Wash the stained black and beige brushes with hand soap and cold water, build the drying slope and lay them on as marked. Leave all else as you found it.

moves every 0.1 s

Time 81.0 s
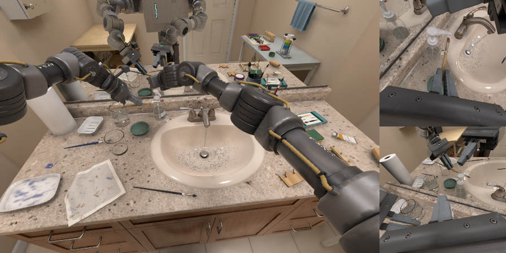C544 R454594423447547571580500560000e538565332 L440612403554580527545500411006e399544318 E495544

hold
hold
hold
hold
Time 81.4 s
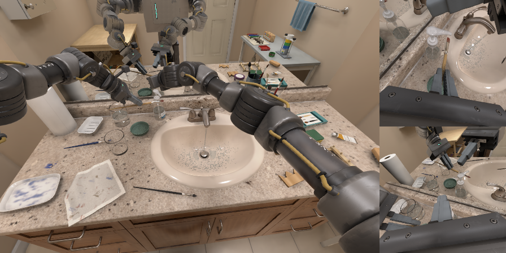C544 R454594423447547571580500560000e538565332 L440612403554580527545500411006e399544318 E495544

R511503497500499497540e512505502 L492500496
R524507494500499493540 L486500491500499500500
R541511492500499488540 L490503485497493501500
R550514489500498485532 L502506480494488503500
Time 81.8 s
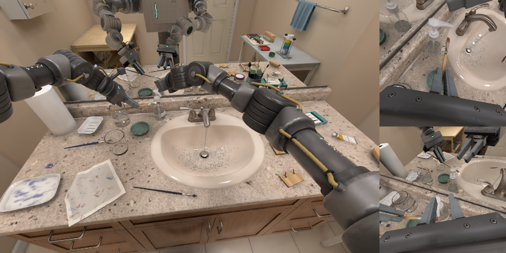C544 R465598421452553570579490561035e547567334 L437614399551581528551498414006e393543316 E495544

R556515488500498483500 L514508480493485504500
R558516488499498482500 L522508483493484504500
R557515488499498482500 L526509485492484504500e508495503
R558516488499498482500 L526510485492483504500
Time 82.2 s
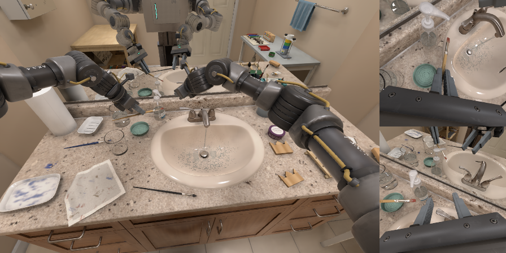C544 R488604416464563569572472563045e564566335 L445617392540587530569493428006e391541315 E495544

R558516488499498483500 L526510484492483505500
R558516488499498483500 L526510484492483505500
R558515488499498482500 L526509484492484504500
R558515488500498482500 L526510484492484504500
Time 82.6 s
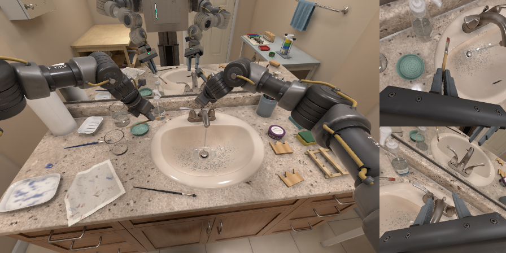C544 R512610411479571568561456565045e579564334 L455621385527592528585491448006e399541318 E495544

R557515489500498482500 L526510484493483504500
R555515489499498483500 L526510483493483505500
R547511490499499486500 L526509483492483504500
R534508492499499490500 L526508484492483504500
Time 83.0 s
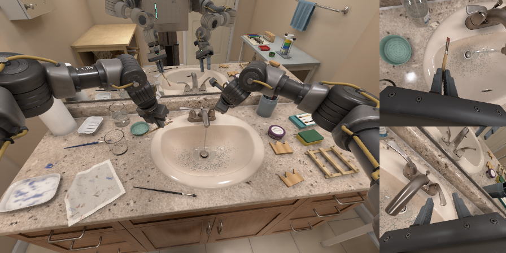C544 R532616407493574567549444567045e591563331 L466625379516596523595491470006e411542322 E495544

R518504496 L525509484492484504500
R506502499500500498500 L525510483492484504500
R500501500500500499500 L525509483492483504500
L526510483492483505500e544502502
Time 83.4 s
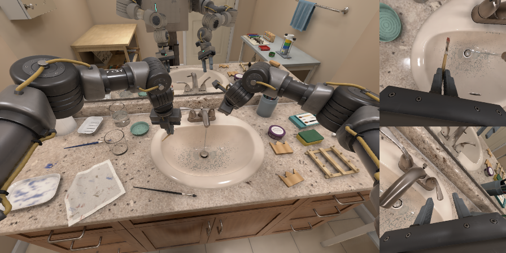C544 R536617406495574567547443567045e593562330 L477629372506599514600495495006e426544324 E495544

L526515484493484505500e544502500
L524522487494486504500e541512499
L515533494496490502500e529523500
Re500502500 L505541502
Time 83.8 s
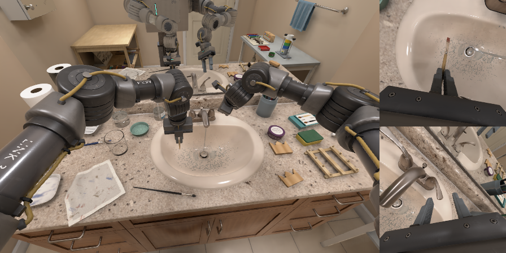C544 R535617406495574567547443567045e593563330 L484640368499600507599500512006e442549324 E495544

L499545506
L499544506
L500535505
L500527502
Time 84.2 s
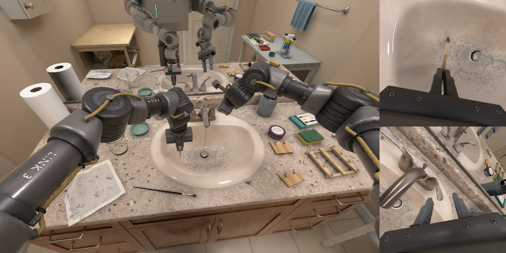C544 R535617406495574567547443567045e593563330 L485656370500600507599500512006e448561323 E495544

L498518492
L496514483
L499507474
L503503471
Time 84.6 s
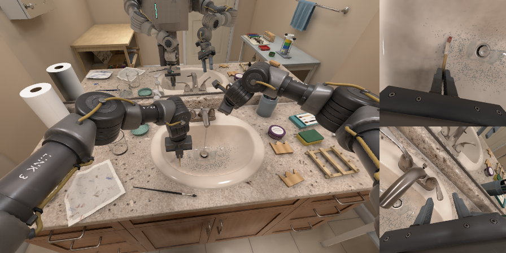C544 R536617406495574567547443567045e593563330 L485661362500600508599500512006e443564323 E495544

L506501480
L508503494
L505504512
L501503525
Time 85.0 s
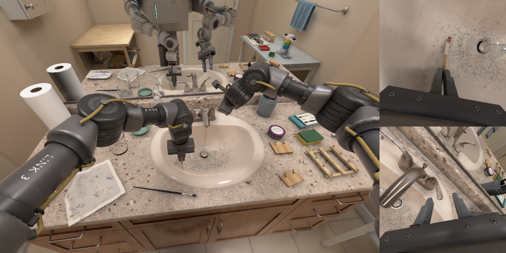C544 R535616406495574567547443567045e593563330 L487662362499600507599500512006e443565323 E495544

L496499527
L493496520
L492496504
L494497488
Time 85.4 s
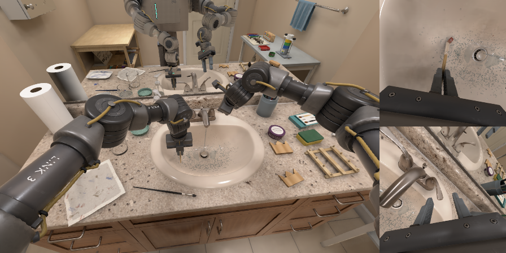C544 R535617406495574567547443567045e593563330 L484661368500600507599500512006e447566323 E495544

L498499476
L503500472
L507502481
L508504494
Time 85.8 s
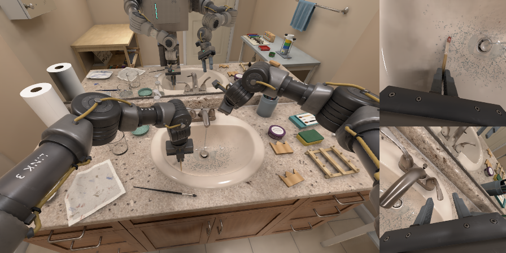C544 R536616406495574567547443567045e593563330 L486661359500600508599499512006e441565324 E495544

L505504512
L501503525
L496499527
L493496520
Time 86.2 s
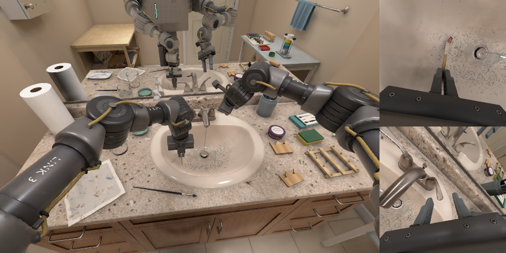C544 R535617406495574567547443567045e593563330 L486662368500600507599500512006e448566322 E495544

L492496504
L494497488
L498499476
L503500473
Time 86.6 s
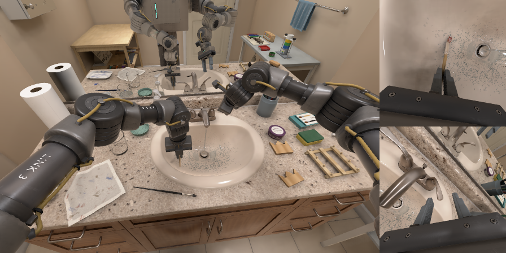C544 R535617406495574567547443567045e593563330 L484661362500600508599499512006e442565323 E495544

L507502481
L508504494
L506504512
L501503525
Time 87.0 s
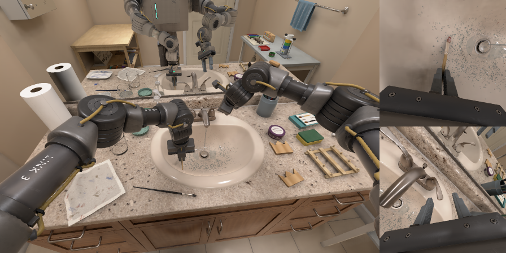C544 R535616406495574567547443567045e593563330 L487662363500600507599500512006e443566323 E495544

L495499527
L492497520
L492496504
L495497488
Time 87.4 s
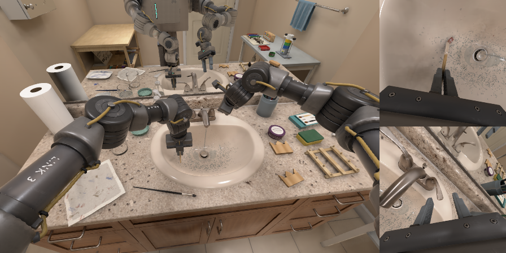C544 R535617406495574567547443567045e593563330 L484661368500600507599499512006e447566322 E495544

L499499476
L503500472
L506502481
L508503494
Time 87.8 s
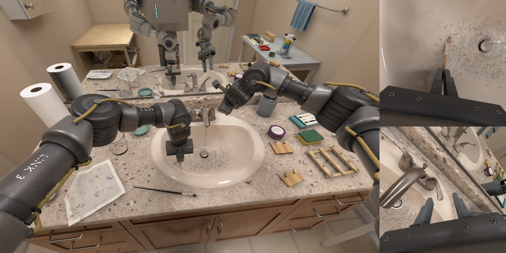C544 R536616406495574567547443567045e593563330 L486661359499600508599500512006e440566324 E495544

L506504512
L501503525
L496500527
L492497520
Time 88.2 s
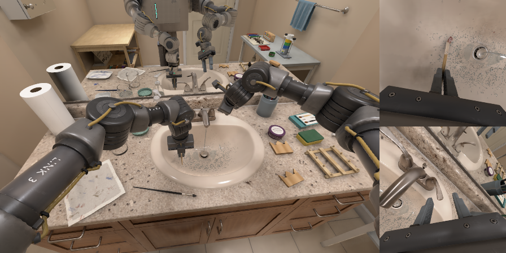C544 R535617406495574567547443567045e593563330 L486662368500600507599500512006e448567322 E495544

L492496504
L494497488
L498499476
L503500472
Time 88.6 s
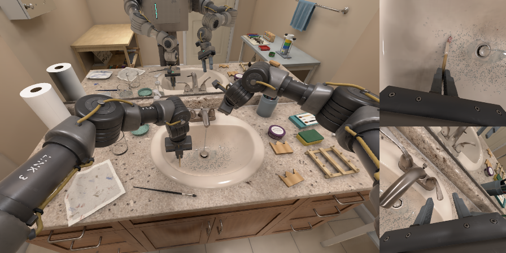C544 R535617406495574567547443567045e593563330 L484661363499600508599500512006e442566323 E495544

L507502481
L508504494
L506504512
L501503525
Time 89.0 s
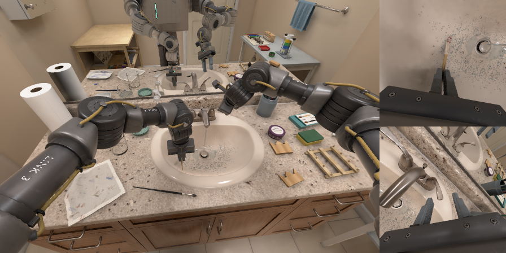C544 R535616406495574567547443567045e593563330 L487662363499600507599500512006e443567323 E495544

L496499527
L493496522
L494496513
L497498505
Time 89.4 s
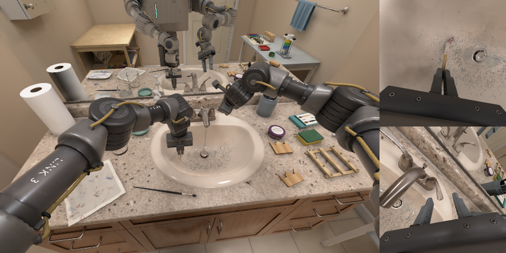C544 R535616406495574567547443567045e593563330 L485661370500600507599499512006e449567322 E495544

hold
hold
hold
hold
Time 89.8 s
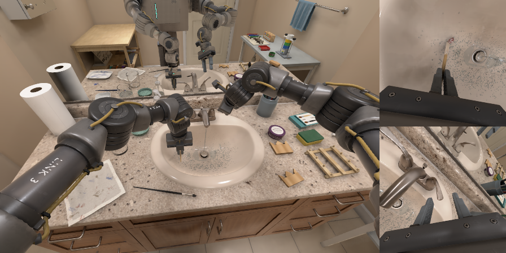C544 R535617406495574567547443567045e593563330 L485661370500600507599499512006e449567322 E495544

hold
L497500492
L496499483
L499499474
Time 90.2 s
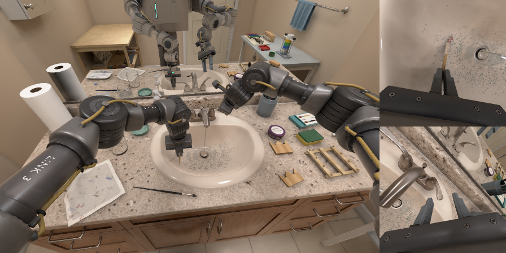C544 R535617406495574567547443567045e593563330 L484661365499600508599500512006e444567323 E495544

L504500472
L508502480
L508504494
L505504512
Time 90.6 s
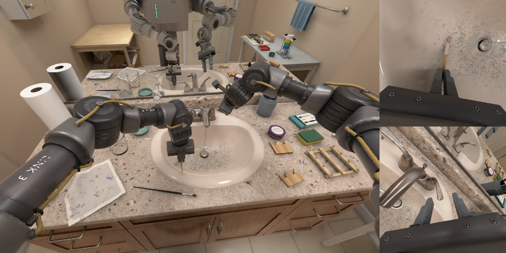C544 R535616406495574567547443567045e593563330 L487662360499600507599500512006e441567323 E495544

L501503525
L496499527
L493496520
L492496505
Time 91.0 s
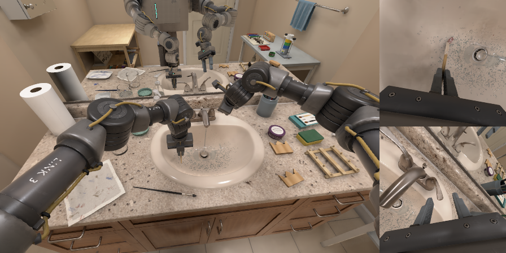C544 R535617406495574567547443567045e593563330 L485661369500600507599500512006e448568322 E495544

L494497489
L498499476
L503500472
L507502480
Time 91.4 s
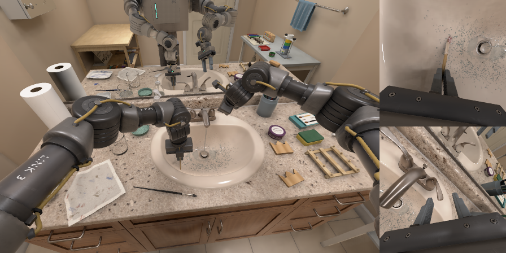C544 R536616406495574567547443567045e593563330 L485661360500600508599499512006e441567323 E495544

L508503494
L506504512
L501503524
L496499527
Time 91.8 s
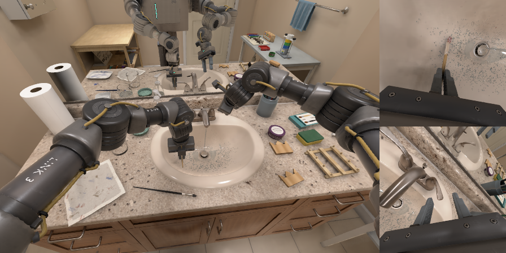C544 R535617406495574567547443567045e593563330 L487662365500600507599500512006e446568322 E495544

L492496520
L492496505
L494497489
L498499476e479494505
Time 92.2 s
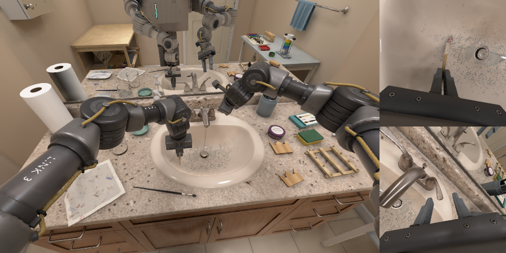C544 R535617406495574567547443567045e593563330 L484661366500600508599499512006e445567323 E495544

L503500472
L507502480
L508504494
L505504512
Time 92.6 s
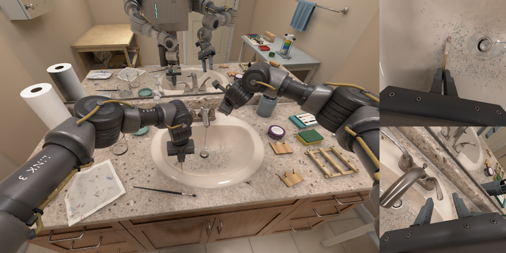C544 R535617406495574567547443567045e593563330 L487662360499600507599500512006e442567323 E495544

L501503525
L496499527
L493495522
L494487512
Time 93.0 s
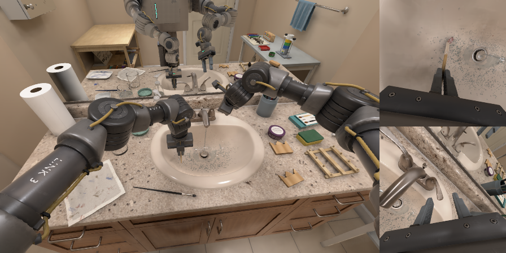C544 R535617406495574567547443567045e593563330 L485661369500600507599499512006e449568322 E495544

L497478505
L499466501
L500457500
L500453499e492464504
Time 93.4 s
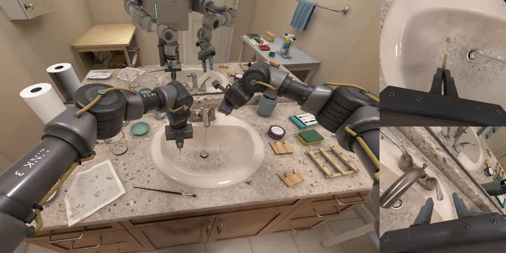C544 R535617406495574567547443567045e593563330 L485647370499600508599500512006e446559323 E495544

L501452498e494460502
L507460494504503500500
L514471489509506500500
L520486485513509499500
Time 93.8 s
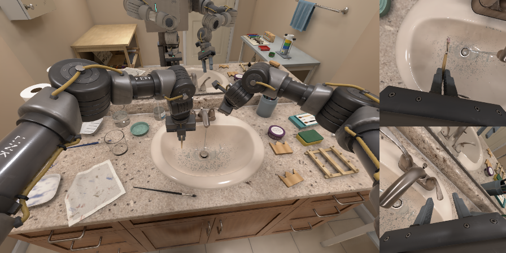C544 R535617406495574567547443567045e593563330 L489632367500599516600499507006e441546324 E495544

L523496484515510499500
L524502483515510499500
L524504483515510499500
L524504482515510498500
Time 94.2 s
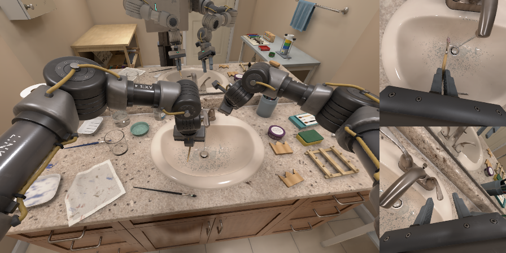C544 R535617406495574567547443567045e593563330 L498633360505593537600498492006e440545324 E495544

L524504483515510499500
L525505489515509499500e515510499
L524507497513508499500
L519508508509506499500
